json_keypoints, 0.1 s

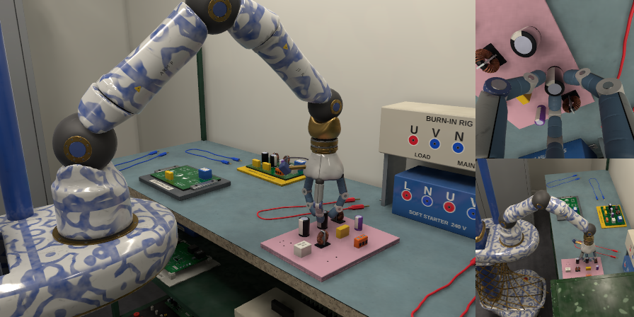R 540 -120 49, 0 0 -100, 82 58 0, 27, tips 0 -21 147, 18 10 147, -18 11 147. Base. Camera -96 -794 444, 50 82 -27, 85 -53 -3
{"arm": {"points": [540.1, -119.9, 169.4, 521.3, -133.6, 49.4, 559.3, -106.7, 49.4], "thumb": [0.0, -21.3, 146.8], "index": [18.5, 10.5, 146.8], "middle": [-18.3, 10.9, 146.7]}, "base": [0.0, 0.0, 0.000]}

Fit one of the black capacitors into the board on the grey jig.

{"arm": {"points": [540.2, -119.9, 168.7, 529.3, -128.1, 48.7, 551.6, -112.3, 48.7], "thumb": [0.0, -16.4, 146.8], "index": [13.5, 7.5, 146.8], "middle": [-13.9, 7.9, 146.7]}}
